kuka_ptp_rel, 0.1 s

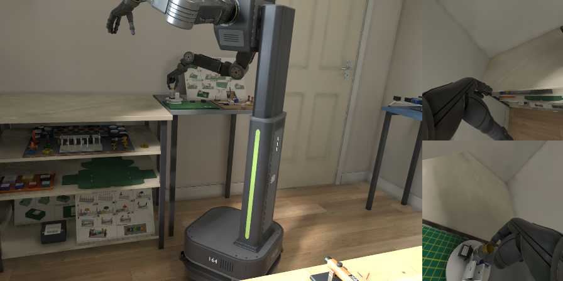R joints 19 17 -13 87 30 -67 -16, 564 -189 896, 0 0 -100, 89 45 0, 7, tips 13 26 104, 13 52 106, 6 38 53, -8 35 47, -18 35 43. L joints -60 74 79 131 80 -76 26, 380 403 1195, 0 0 -100, -100 0 0, 81, tips 13 10 103, 18 -89 104, 3 -90 105, -11 -90 102, -24 -88 86. Torso joints 845. Base. Camera -635 1472 1205, 46 -84 -29, -86 -50 6

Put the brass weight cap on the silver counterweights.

R: PTP_REL {A1 0.02, A2 -0.04, A3 -0.03, A4 -0.05, A5 -0.04, A6 0.02, A7 0.01}
R: GRIP(0.0)
